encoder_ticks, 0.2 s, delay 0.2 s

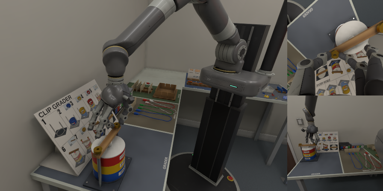R joints 14 46 -3 87 -12 55 -28, 659 -167 202, 0 0 -100, 100 -8 0, 22, tips 0 -24 175, 30 97 175, 0 21 177, -30 100 174. Torso joints 870. Base. Camera 1002 323 601, -65 -64 -42, -72 69 5
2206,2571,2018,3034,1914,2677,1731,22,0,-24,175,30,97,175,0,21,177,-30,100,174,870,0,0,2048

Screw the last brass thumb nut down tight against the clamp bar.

2122,2580,1896,3034,2028,2691,2151,7,0,-17,173,30,94,176,0,9,173,-30,95,176,870,0,0,2048
